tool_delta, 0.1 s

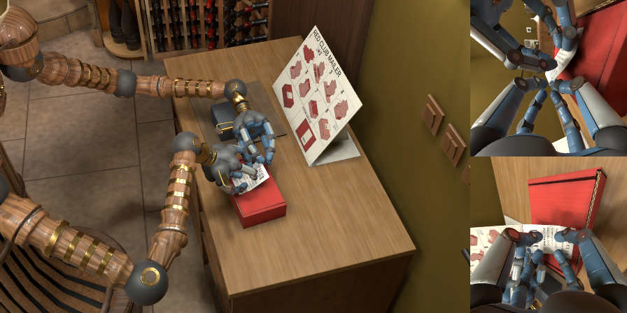R 27 1428 1114, 60 77 22, -75 45 48, 40, tips 0 -30 179, 30 0 179, 0 30 179, -30 0 179. L 88 1413 1169, 33 20 -92, -73 68 -11, 15, tips 0 17 179, 17 0 179, 0 -18 179, -18 0 179. Base. Camera 2329, 0 77 64, 100 0 0

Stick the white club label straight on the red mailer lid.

R503503506500500500501t500500499i500500500m500500500r500500500 L500500500500500500501t500500500i500500500m500500500r500500500 B500500500
